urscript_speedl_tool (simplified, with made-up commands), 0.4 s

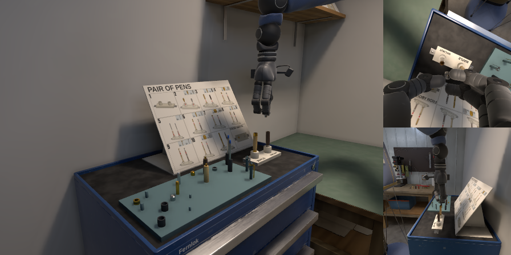R 248 155 833, -1 100 -1, -47 -1 -88, 3, tips 0 -15 159, 15 13 161, -15 7 158. Base. Camera 312, -1 23 97, 100 2 0

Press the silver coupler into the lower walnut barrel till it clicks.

speedl(in_tool([0.006, -0.031, 0.075, 0.00, 0.00, 0.00]), a=5)
rq_move(255)
set_thumb([0.000, 0.000, 0.000])
set_index([0.000, 0.000, 0.000])
set_middle([0.000, 0.000, 0.000])
set_base([0.000, 0.000, 0.000])
